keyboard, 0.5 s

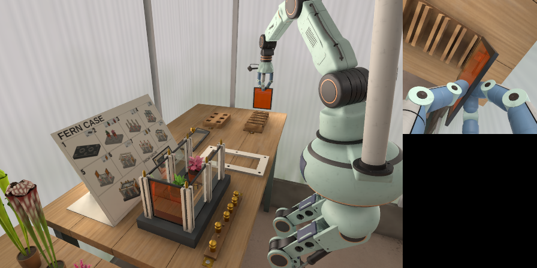R 350 325 1318, 0 100 0, 40 0 92, 0, tips 0 -10 146, 6 4 145, -5 4 146. Base. Camera 504, -1 42 91, 100 2 0

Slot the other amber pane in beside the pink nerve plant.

> a4 r19 s5 z18
